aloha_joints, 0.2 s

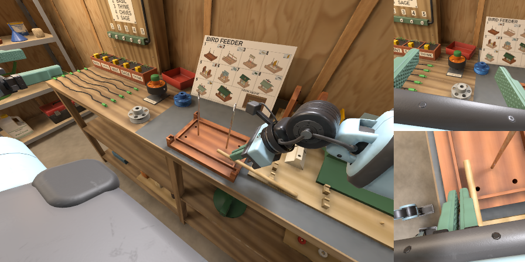R joints 121 15 -93 96 -82 54 -11, 478 104 87, 1 55 -83, 100 0 1, 4. L joints 5 40 93 140 -99 75 -5, 285 556 312, 98 19 -9, 17 -97 -17, 110. Torso joints 389. Base. Head 34 43. Camera 190 47 437, 61 40 -68, 55 -83 0
[0.088, 0.700, 1.630, 2.450, -1.724, 1.304, -0.088, 1.00, 2.111, 0.262, -1.624, 1.671, -1.430, 0.948, -0.198, 0.04, 0.389, 0.000, 0.000, 0.000, 0.588, 0.754]

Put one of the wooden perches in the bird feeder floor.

[0.088, 0.700, 1.630, 2.451, -1.724, 1.304, -0.087, 1.00, 2.082, 0.353, -1.598, 1.712, -1.404, 0.940, -0.271, 0.11, 0.389, 0.000, 0.000, 0.000, 0.588, 0.754]
